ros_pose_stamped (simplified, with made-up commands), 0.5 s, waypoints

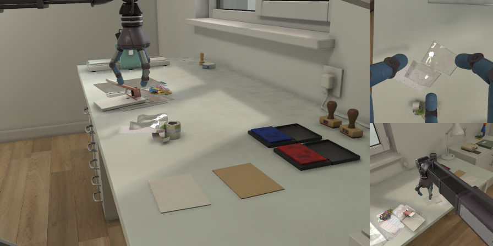R 426 -524 117, -1 -1 -100, 53 -85 0, 69, tips 0 -43 146, 37 22 147, -37 21 146. Camera -482 -1164 345, 84 45 -32, 46 -89 -3
pose: {position: {x: 0.4259, y: -0.5241, z: 0.1169}, orientation: {x: 0.961, y: 0.276, z: -0.004, w: 0.003}}
gripper: {position: 0.0694}
thumb: {thumb_x: 0.0000, thumb_y: -0.0429, thumb_z: 0.1465}
index: {index_x: 0.0372, index_y: 0.0216, index_z: 0.1468}
middle: {middle_x: -0.0367, middle_y: 0.0210, middle_z: 0.1462}

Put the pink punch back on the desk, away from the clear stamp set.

pose: {position: {x: 0.5135, y: -0.3765, z: 0.1119}, orientation: {x: 0.896, y: 0.444, z: -0.003, w: 0.000}}
gripper: {position: 0.0698}
thumb: {thumb_x: 0.0000, thumb_y: -0.0431, thumb_z: 0.1465}
index: {index_x: 0.0371, index_y: 0.0217, index_z: 0.1468}
middle: {middle_x: -0.0369, middle_y: 0.0210, middle_z: 0.1462}
